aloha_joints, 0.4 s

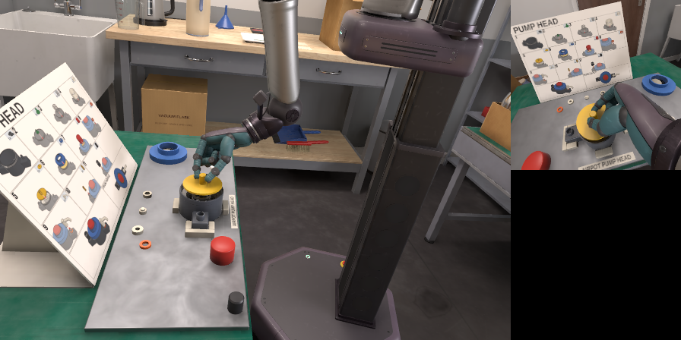R joints -43 85 1 109 11 -71 61, 390 315 101, 15 70 -70, 98 -21 0, 5, tips 16 32 124, 16 59 126, 7 45 63, -10 43 56, -22 42 51. Torso joints 881. Camera 198 975 512, 11 -87 -49, -97 -19 12
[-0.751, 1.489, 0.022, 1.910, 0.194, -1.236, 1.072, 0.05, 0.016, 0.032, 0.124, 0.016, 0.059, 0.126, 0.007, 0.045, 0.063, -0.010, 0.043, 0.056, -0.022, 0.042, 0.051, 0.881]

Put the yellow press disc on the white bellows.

[-0.749, 1.511, 0.020, 1.884, 0.193, -1.222, 1.069, 0.00, 0.017, 0.039, 0.122, 0.017, 0.052, 0.123, 0.007, 0.045, 0.063, -0.010, 0.043, 0.056, -0.021, 0.042, 0.052, 0.881]
